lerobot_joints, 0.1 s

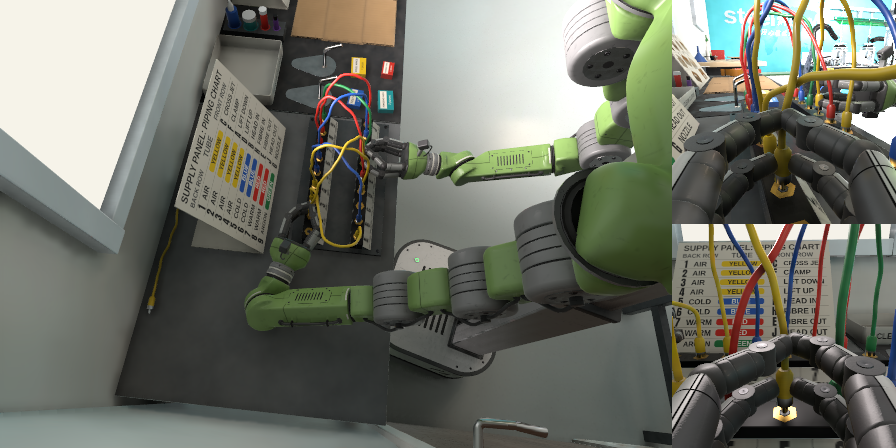R joints -14 -53 29 88 -13 35 84, 410 -107 883, 96 27 8, 27 -96 2, 0, tips 18 0 144, 18 8 148, -18 11 145, -18 -11 145. L joints 20 17 12 41 142 -144 35, 488 96 884, -2 -100 5, -100 2 -3, 0, tips 19 3 146, 18 -6 147, -18 -11 146, -18 11 145. Torso joints 712. Base. Camera 306 462 1776, 11 -37 -92, -93 -36 3
{"right_j1.pos": -13.9, "right_j2.pos": -52.7, "right_j3.pos": 28.9, "right_j4.pos": 88.2, "right_j5.pos": -12.7, "right_j6.pos": 35.0, "right_j7.pos": 83.6, "right_grip.pos": 0, "right_thumb_x.pos": 18.4, "right_thumb_y.pos": 0.3, "right_thumb_z.pos": 144.3, "right_index_x.pos": 18.4, "right_index_y.pos": 8.4, "right_index_z.pos": 147.7, "right_middle_x.pos": -18.4, "right_middle_y.pos": 10.9, "right_middle_z.pos": 145.2, "right_ring_x.pos": -18.4, "right_ring_y.pos": -11.0, "right_ring_z.pos": 145.4, "left_j1.pos": 19.8, "left_j2.pos": 17.5, "left_j3.pos": 11.6, "left_j4.pos": 41.2, "left_j5.pos": 142.5, "left_j6.pos": -143.9, "left_j7.pos": 35.2, "left_grip.pos": 0, "left_thumb_x.pos": 19.3, "left_thumb_y.pos": 3.3, "left_thumb_z.pos": 146.3, "left_index_x.pos": 18.4, "left_index_y.pos": -6.5, "left_index_z.pos": 147.2, "left_middle_x.pos": -18.4, "left_middle_y.pos": -11.3, "left_middle_z.pos": 145.6, "left_ring_x.pos": -18.4, "left_ring_y.pos": 10.6, "left_ring_z.pos": 145.2, "t1.pos": 711.7, "forward.pos": 0.0, "left.pos": 0.0, "turn_left.pos": 0.0}

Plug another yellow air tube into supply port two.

{"right_j1.pos": -15.1, "right_j2.pos": -52.1, "right_j3.pos": 28.6, "right_j4.pos": 87.6, "right_j5.pos": -9.4, "right_j6.pos": 35.2, "right_j7.pos": 80.4, "right_grip.pos": 0, "right_thumb_x.pos": 18.3, "right_thumb_y.pos": 30.4, "right_thumb_z.pos": 121.6, "right_index_x.pos": 18.4, "right_index_y.pos": -40.0, "right_index_z.pos": 106.7, "right_middle_x.pos": -18.4, "right_middle_y.pos": -33.2, "right_middle_z.pos": 111.9, "right_ring_x.pos": -18.4, "right_ring_y.pos": 33.3, "right_ring_z.pos": 111.9, "left_j1.pos": 19.8, "left_j2.pos": 18.3, "left_j3.pos": 10.9, "left_j4.pos": 40.3, "left_j5.pos": 141.8, "left_j6.pos": -143.6, "left_j7.pos": 34.1, "left_grip.pos": 0, "left_thumb_x.pos": 18.8, "left_thumb_y.pos": -31.2, "left_thumb_z.pos": 120.2, "left_index_x.pos": 18.4, "left_index_y.pos": 39.9, "left_index_z.pos": 106.2, "left_middle_x.pos": -18.4, "left_middle_y.pos": 33.4, "left_middle_z.pos": 111.2, "left_ring_x.pos": -18.4, "left_ring_y.pos": -32.5, "left_ring_z.pos": 112.2, "t1.pos": 711.7, "forward.pos": -0.1, "left.pos": 0.0, "turn_left.pos": 0.0}
